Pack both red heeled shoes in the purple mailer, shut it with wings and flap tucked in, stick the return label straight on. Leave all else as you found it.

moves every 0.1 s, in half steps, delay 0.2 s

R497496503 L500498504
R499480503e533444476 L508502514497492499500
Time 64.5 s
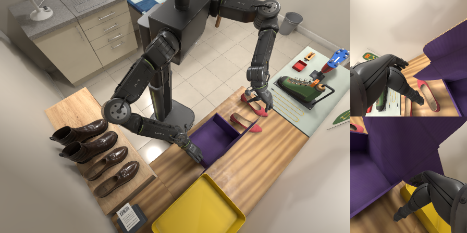C564 R531719296500600500585500447081t513490603i518589604m503590605r489590602l476588586e450632315 L613679348499600500415500553081t513510603i518411604m503410605r489410602l476412586e610615432

R494454496 L523506532493480499500
R489432489 L543512554488466498500
R483418485 L563520576485450500500e523502547
R481412484 L576524592480440499500e519480546
R481410484 L584524602480432497500e517476547
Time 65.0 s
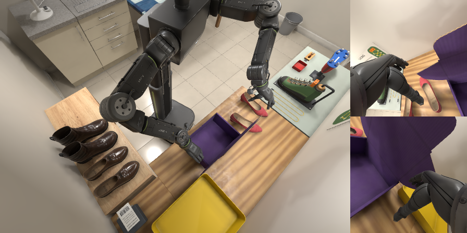C564 R531710294500600500585500447081t513490603i518589604m503590605r489590602l476588586e458612311 L620682355501600494407503537081t513510603i518411604m503410605r489410602l476412586e613615438

R483410485 L588524607479428496500e514476546
R485412484 L589528609479424496500e514488546
R488428487 L591530610477424496500e516506545
R493454494 L593528609477424496500e518518551
L591528608477426496500e518526555
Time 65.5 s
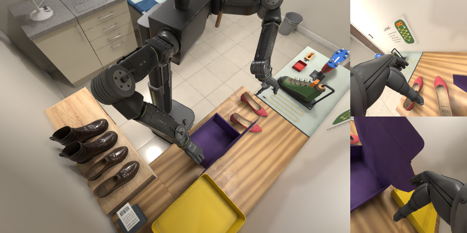C564 R527691290500600500585500447081t513490603i518589604m503590605r489590602l476588586e461591317 L639688377510598480402506483081t513510603i518411604m503410605r489410602l476412586e617611449

R499494503 L587528605480428497500e515532548
L576526594481436497500e512530545
L564520580484446498500e508526531
L547516559488460498500
L527508535493476499500
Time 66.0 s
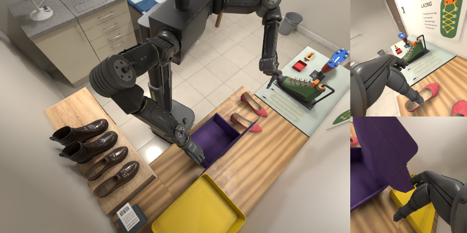C564 R527689290500600500585500447081t513490603i518589604m503590605r489590602l476588586e462588319 L658693398524594474423501436081t513510603i518411604m503410605r489410602l476412586e620617460

hold
hold
hold
hold
hold
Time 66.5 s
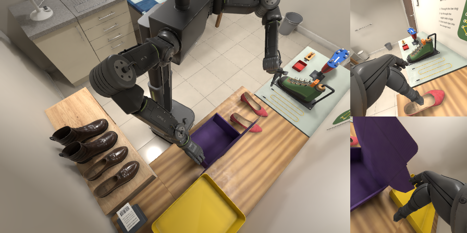C564 R527689290500600500585500447081t513490603i518589604m503590605r489590602l476588586e462588319 L661695401527593473430500428081t513510603i518411604m503410605r489410602l476412586e621619461

L498498505
R498496505
L498498505
R498496505
hold
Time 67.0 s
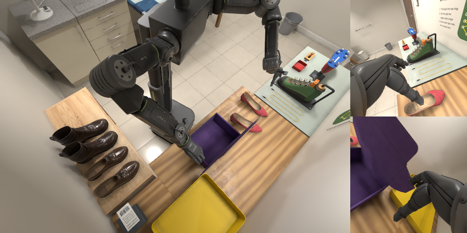C564 R527689290500600500585500447081t513490603i518589604m503590605r489590602l476588586e462588319 L661694402527593474430500428081t513510603i518411604m503410605r489410602l476412586e621618462

hold
hold
R500504504 L500504504
R500512504e503516497 L500514504e499514498
R499524503e504528499 L500526504e499528498
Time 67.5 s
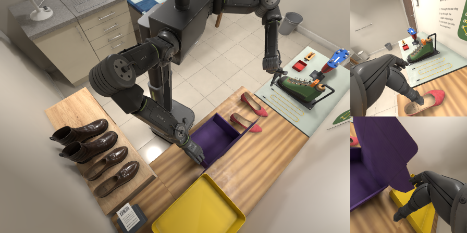C564 R527689290500600500585500447081t513490603i518589604m503590605r489590602l476588586e462588319 L661695402527593474430500428081t513510603i518411604m503410605r489410602l476412586e621619462

R499538503e504540500 L499538503e499542498
R499548503e504550499 L499548503e499552498
R499558503e500560496 L499558503e500560496
R499562503e500564494 L499562503e500562496
R499560503e500564494 L499562503e500560494
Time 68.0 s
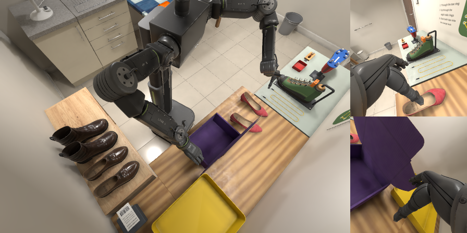C564 R527698290500600500585500447081t513490603i518589604m503590605r489590602l476588586e461597318 L661704402527593474430500428081t513510603i518411604m503410605r489410602l476412586e621627462

R499552503e503554497 L499554503e500554496
R497550503e504552499 L499550503e499552498
R497550503e504552499 L499548503e499554498
R500548504e504550499 L499548503e499552498
R499544503e504548499 L499546503e499550498
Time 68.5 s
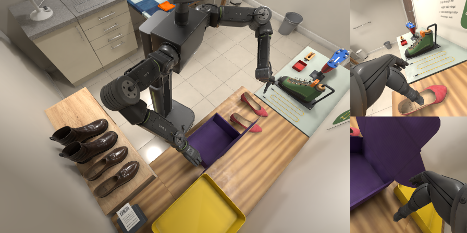C564 R527711290500600500585500447081t513490603i518589604m503590605r489590602l476588586e461610318 L661716402527593474430500428081t513510603i518411604m503410605r489410602l476412586e621639461

R499544503e504546499 L499544503e499548498
R499546503e502548499 L499548503e499550498
R499548503e504552499 L500550504e499552498
R499550503e502552499 L500550504e499554498
R499548503e504550499 L499548503e499552498
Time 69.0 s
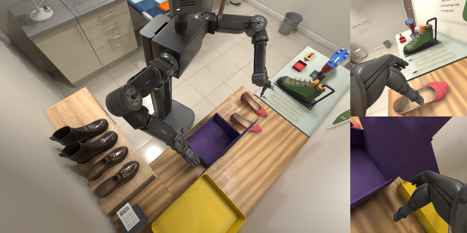C564 R527721290500600500585500447081t513490603i518589604m503590605r489590602l476588586e461621318 L661727402527593474430500428081t513510603i518411604m503410605r489410602l476412586e621650461

R499548503e504550499 L499548503e499550498
R499546503e504550499 L499548503e499552498
R499546503e502550499 L499548503e499552498
R499548503e502550499 L499548503e499552498
R499548503e504550500 L499548503e499552498
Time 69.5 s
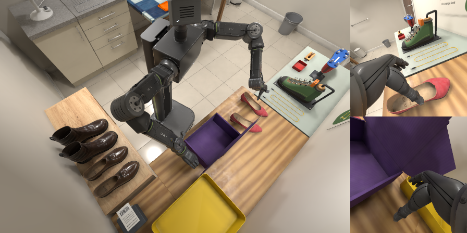C564 R527732290500600500585500447081t513490603i518589604m503590605r489590602l476588586e461632318 L661738402527593474430500428081t513510603i518411604m503410605r489410602l476412586e621661461

R499542503e505544502 L499544503e499548498
R500532504e506534504 L499534503e500540500
R500520504e505522502 L500520504e500526500
hold
L499502503
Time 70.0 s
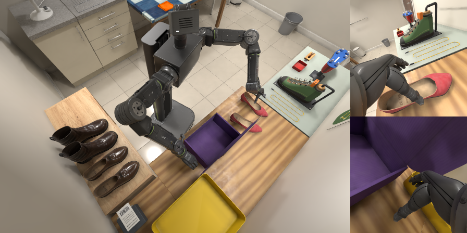C564 R527741290500600500585500447081t513490603i518589604m503590605r489590602l476588586e462640319 L661746402527593474430500428081t513510603i518411604m503410605r489410602l476412586e621670462

hold
hold
hold
L502532499500498500500
L503562497500496500500
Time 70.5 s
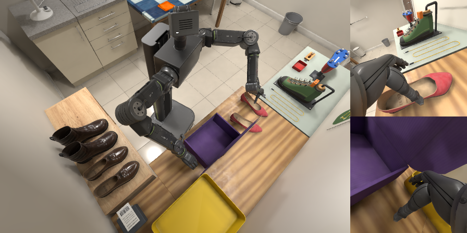C564 R527741290500600500585500447081t513490603i518589604m503590605r489590602l476588586e462641319 L661747402527593474430500428081t513510603i518411604m503410605r489410602l476412586e621671462

L502582495
L500580496500496500500
L500564500e493538473
L499546503e494528481
R497498503 L499524503
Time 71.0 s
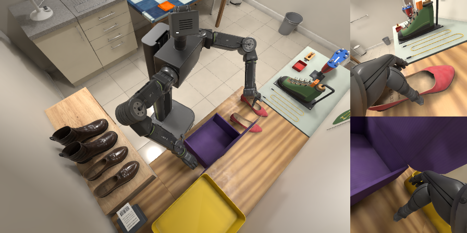C564 R527742290500600500585500447081t513490603i518589604m503590605r489590602l476588586e462641319 L662762401527593475432500427081t513510603i518411604m503410605r489410602l476412586e620681456

hold
hold
hold
Lt500498501i500502501m500503500r500503500l500502501
Lt500496501i500505501m500505500r500505500l500503502
